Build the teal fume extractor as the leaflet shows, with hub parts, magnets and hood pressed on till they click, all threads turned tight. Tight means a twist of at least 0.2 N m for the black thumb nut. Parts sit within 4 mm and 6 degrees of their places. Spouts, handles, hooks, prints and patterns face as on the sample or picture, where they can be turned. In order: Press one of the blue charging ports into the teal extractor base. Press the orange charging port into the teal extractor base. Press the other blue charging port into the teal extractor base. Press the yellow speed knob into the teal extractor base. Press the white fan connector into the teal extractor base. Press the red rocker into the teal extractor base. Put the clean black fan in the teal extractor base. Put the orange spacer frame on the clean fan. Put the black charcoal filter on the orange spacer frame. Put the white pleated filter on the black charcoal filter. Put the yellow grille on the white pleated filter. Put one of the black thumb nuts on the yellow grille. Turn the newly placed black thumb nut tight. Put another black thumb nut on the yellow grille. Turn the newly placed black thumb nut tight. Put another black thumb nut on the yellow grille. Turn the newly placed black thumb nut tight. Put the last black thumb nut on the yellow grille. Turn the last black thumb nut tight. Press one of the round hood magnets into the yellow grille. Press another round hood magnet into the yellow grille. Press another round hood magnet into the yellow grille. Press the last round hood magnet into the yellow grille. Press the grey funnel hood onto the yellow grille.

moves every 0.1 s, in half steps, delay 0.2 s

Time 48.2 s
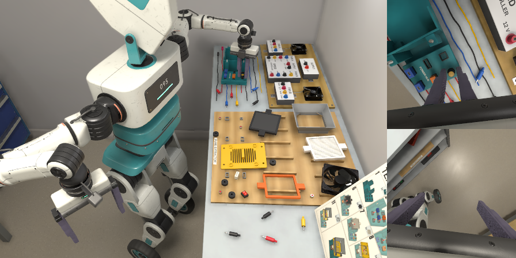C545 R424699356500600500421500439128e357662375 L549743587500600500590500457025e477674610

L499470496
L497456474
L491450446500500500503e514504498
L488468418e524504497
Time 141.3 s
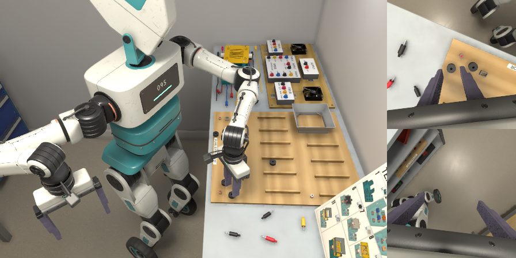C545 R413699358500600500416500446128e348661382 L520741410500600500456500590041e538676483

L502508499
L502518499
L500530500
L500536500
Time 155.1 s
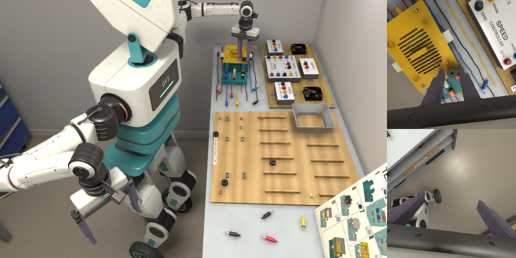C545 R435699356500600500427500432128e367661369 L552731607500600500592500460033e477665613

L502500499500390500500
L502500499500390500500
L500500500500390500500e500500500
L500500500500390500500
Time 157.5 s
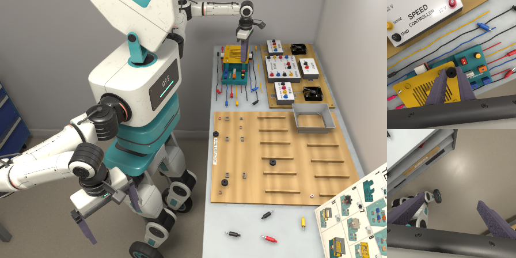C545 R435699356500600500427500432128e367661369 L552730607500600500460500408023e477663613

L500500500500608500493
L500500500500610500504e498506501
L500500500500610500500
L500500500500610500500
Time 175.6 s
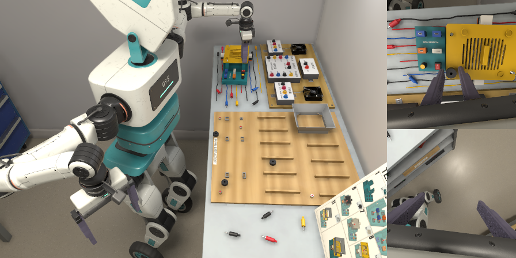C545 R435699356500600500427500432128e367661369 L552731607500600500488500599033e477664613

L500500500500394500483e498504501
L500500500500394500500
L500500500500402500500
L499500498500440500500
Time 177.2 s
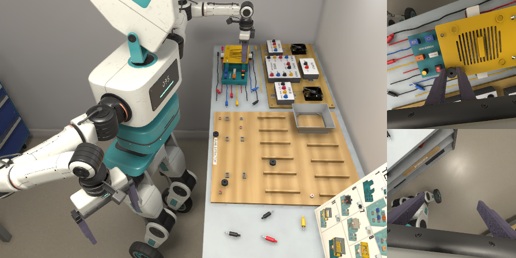C545 R435699356500600500427500432128e367661369 L552731607500600500532500595024e477664613

L498500501500604500500
L498500501500604500500e498502501
L498500501500606500500
L498500501501606502500
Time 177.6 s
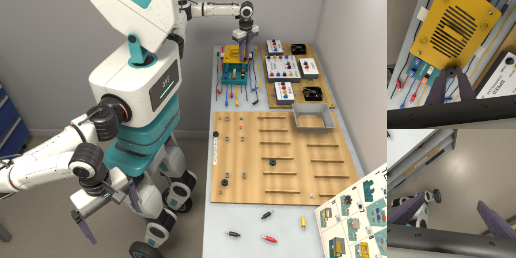C545 R435699356500600500427500432128e367662368 L552731607500600500590500544024e477664613

L499500502500604500500e498502501
L499500502500604500500
L499500502502598499500
L498500501500560500500
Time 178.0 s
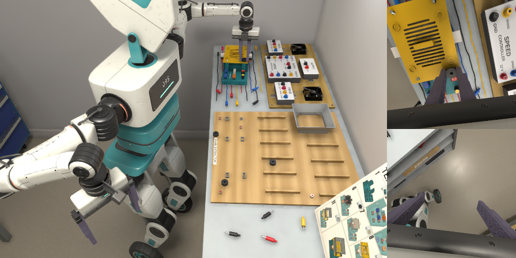C545 R435699356500600500427500432128e367661369 L552731607500600500595500467024e477664613

L498500501500522500500
hold
hold
L499500502500544500500e504508501
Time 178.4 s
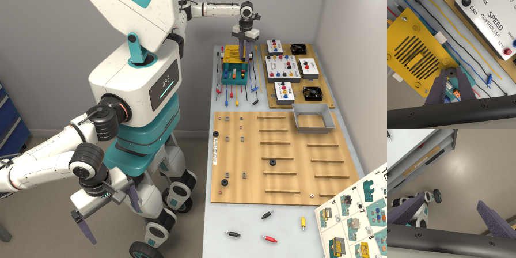C545 R435699356500600500427500432128e367661369 L552731607500600500576500435024e477664613

L499500502500580500500
L500500500500560500500
L500500500500524500500
hold
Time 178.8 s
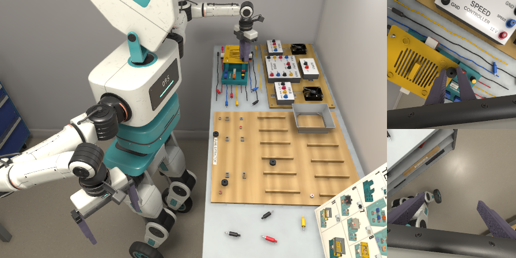C545 R435699356500600500427500432128e367661369 L552731607500600500549500413024e477665613

hold
L499500502500502500512
hold
hold
hold
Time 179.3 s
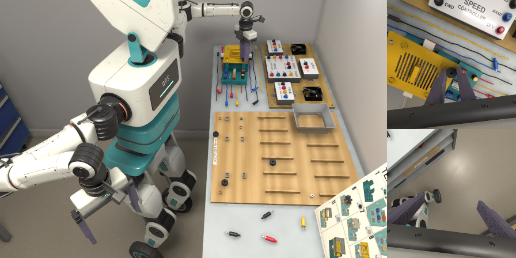C545 R435700356500600500427500432128e367661369 L552731607500600500546500411024e477665613

hold
L501500498
hold
hold
hold
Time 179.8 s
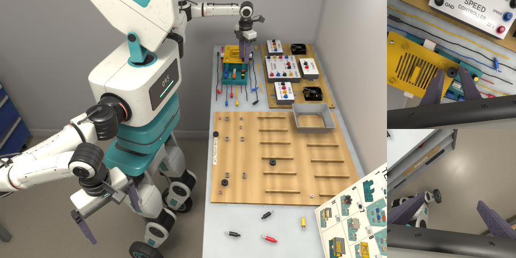C545 R435699356500600500427500432128e367661369 L552731607500600500545500411036e477665613

L500488500
L498474494500498500500
L495468466500486500500
L493472436500474500505
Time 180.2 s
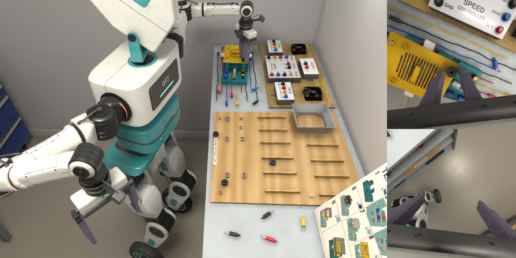C545 R435699356500600500427500432128e367661369 L552730607500600500545500411036e477665613

L490488411500464500500
L488506397501458502500
L485514392501454502500e526506497
L484514390498454501500e528512496
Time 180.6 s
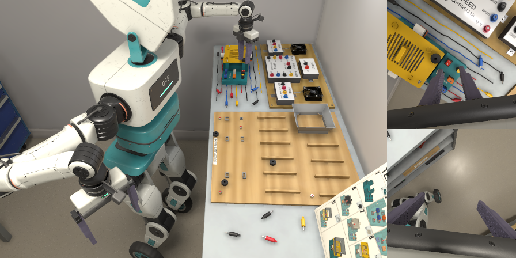C545 R435699356500600500427500432128e367661369 L550725592500600500563500422041e478664613

L482512391498454499500
L478512392498454501500
L478512392498454501500
L477514394498454501500
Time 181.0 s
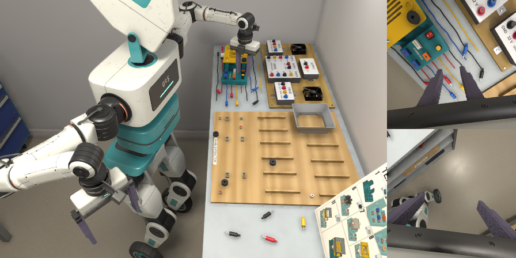C545 R435699356500600500427500432128e367661369 L546728568501600501585500448041e484666612

L475514395498454501500
L473514393498452501500
L471512394498452501500
L469512394498454501500
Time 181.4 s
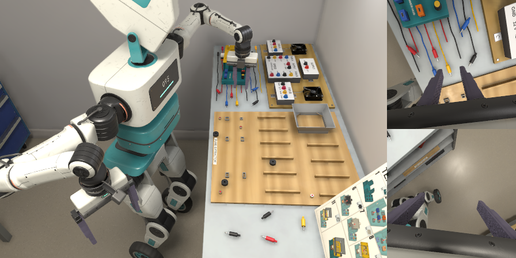C545 R435699356500600500427500432128e367661369 L541731545500600500598500480041e497666608

L465514397498454501500
L462514399498452501500e586512429
L456512400501452502500e586508420
L451512404500454500500
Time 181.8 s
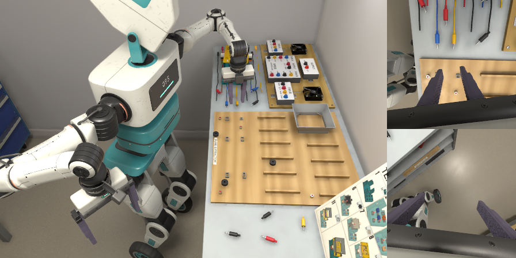C545 R435699356500600500427500432128e367661369 L534734522500600500599500515041e516670597

L441512408498454501500
L433512415498456501500
L430514426498460501500
L434516440498466501500
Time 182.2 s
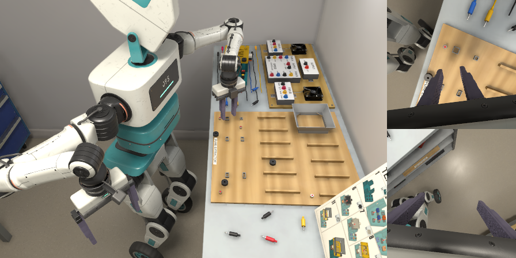C545 R435699356500600500427500432128e367661369 L522737501500600501588499547041e534673577

L454518463498478501500
L476520482499488502500
L492514494
L498504499
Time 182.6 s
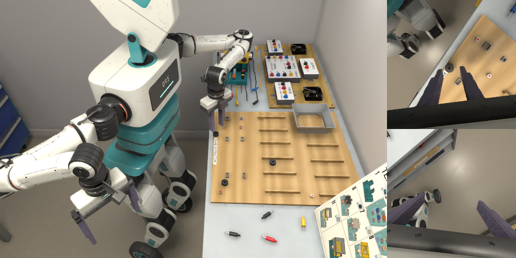C545 R435700356500600500427500432128e367661369 L510741490501600501576499564041e542677558

hold
hold
L500508500
L500518500
L502528499
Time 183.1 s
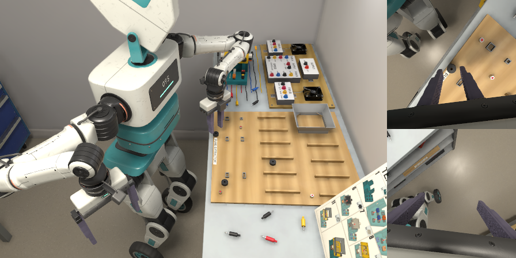C545 R435699356500600500427500432128e367661369 L509742490500600500576500565041e542678557

L500532500e498508501
L500526500
L502516499
L500510500
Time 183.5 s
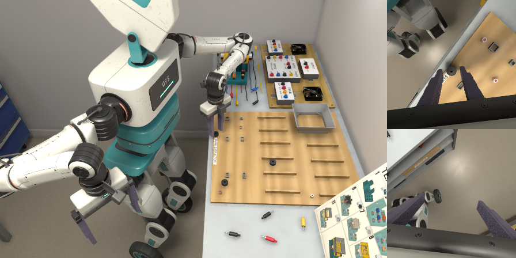C545 R435699356500600500427500432128e367661369 L509747490499600501576500565041e542681557

hold
hold
L500498500499500498477
hold
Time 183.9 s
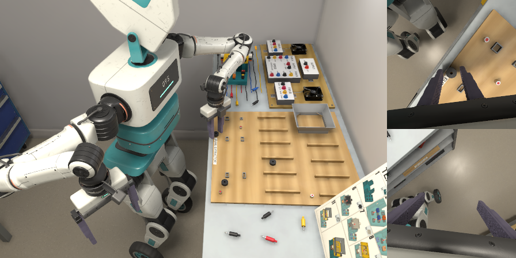C545 R435699356500600500427500432128e367661369 L510750489500600500576500565041e541682558

L500500500
hold
hold
hold
